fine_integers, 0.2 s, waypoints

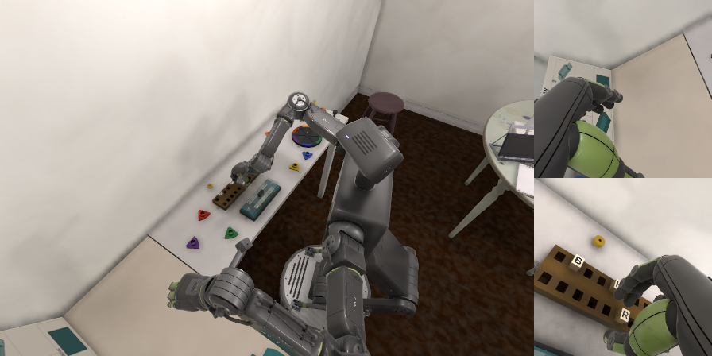R 500 -66 100, 1 -1 -100, 94 -33 1, 35, tips 15 22 124, 23 72 125, 6 72 125, -10 41 64, -21 39 58. L 350 491 380, 0 0 -100, -100 0 0, 96, tips 15 12 123, 21 -106 124, 4 -106 125, -13 -107 122, -28 -104 102. Base. Camera 131 643 1087, 21 -60 -77, -94 -33 0
50033,-6607,10034,25564,18133,27,3462,1491,2211,12441,2322,7193,12491,645,7152,12516,-995,4079,6356,-2147,3889,5816,34975,49130,37974,22204,-22205,8,9600,1501,1197,12309,2112,-10566,12424,401,-10619,12530,-1256,-10691,12154,-2816,-10436,10223,0,0,0

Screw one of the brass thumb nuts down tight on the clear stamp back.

54881,-6462,10029,26150,17372,105,3458,1510,2172,12423,2319,7199,12489,649,7153,12513,-996,4078,6471,-2096,3954,5984,34964,49130,37976,22210,-22212,6,9600,1500,1197,12309,2112,-10566,12424,401,-10619,12530,-1256,-10691,12154,-2816,-10436,10223,-10,-4,0
